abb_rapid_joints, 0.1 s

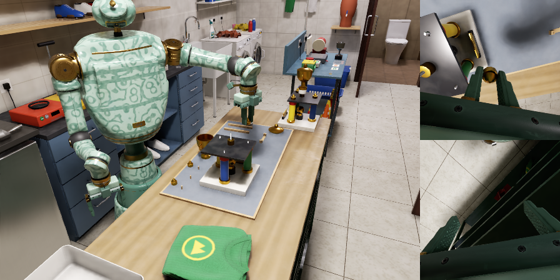R joints 6 2 -3 100 48 -128 49, 374 -235 806, 0 0 -100, 0 100 0, 110. L joints 73 53 -60 90 123 -129 86, 497 349 1078, -1 1 -100, -12 99 1, 24. Torso joints 414. Base. Camera 1391 -341 1581, -77 44 -46, 51 86 -3
T_ROB_R: MoveAbsJ [6.3,2.2,-3.2,99.7,47.7,-127.5,49.1], vmax, fine, tool0;
T_ROB_R: g_MoveTo 110.0;
T_ROB_L: MoveAbsJ [72.6,52.8,-60.2,90.0,123.0,-129.1,85.6], vmax, fine, tool0;
T_ROB_L: g_MoveTo 24.0;
Set_torso [413.7];
Set_base [0.0,0.0,0.0];

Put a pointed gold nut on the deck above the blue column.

T_ROB_R: MoveAbsJ [6.2,2.2,-3.2,99.7,47.8,-127.5,49.0], vmax, fine, tool0;
T_ROB_L: MoveAbsJ [78.0,44.2,-63.9,85.1,124.2,-130.8,90.9], vmax, fine, tool0;
T_ROB_L: g_MoveTo 12.0;
Set_base [-0.2,0.0,0.0];
